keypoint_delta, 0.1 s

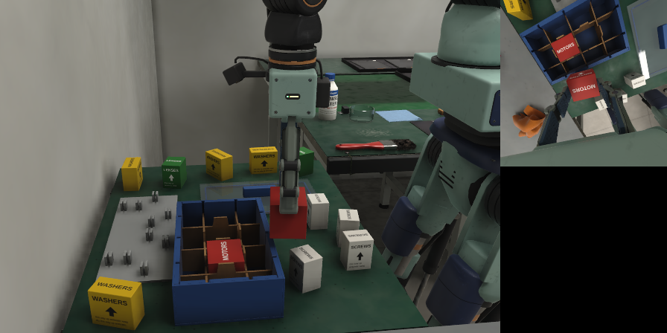R 57 303 635, 1 100 0, 4 0 100, 62. Camera 1217, 0 39 92, 100 0 0

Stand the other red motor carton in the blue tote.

R457501522505500509492500491
